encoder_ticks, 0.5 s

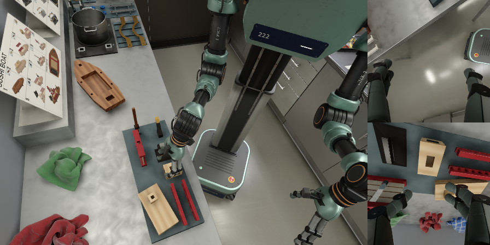R joints 7 -6 98 -17 -88 -56, 516 -252 135, 28 -20 -94, 59 81 0, 60, tips 0 -39 146, 12 38 147, -12 38 147. L joints 20 3 100 16 -104 10, 557 204 235, 25 -22 -94, -97 -11 -23, 126, tips 0 75 145, 12 -74 147, -12 -74 147. Torso joints 931. Base. Camera 826 -125 926, -54 -14 -83, -35 93 8
2122,1981,3163,1851,1048,1409,60,0,-39,146,12,38,147,-12,38,147,2273,2082,3181,2228,865,2166,126,0,75,145,12,-74,147,-12,-74,147,931,0,0,2048

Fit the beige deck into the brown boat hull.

2256,1996,2993,1865,1080,1432,60,0,-39,146,12,38,147,-12,38,147,2274,2081,3180,2227,865,2166,126,0,75,145,12,-74,147,-12,-74,147,931,0,0,2048
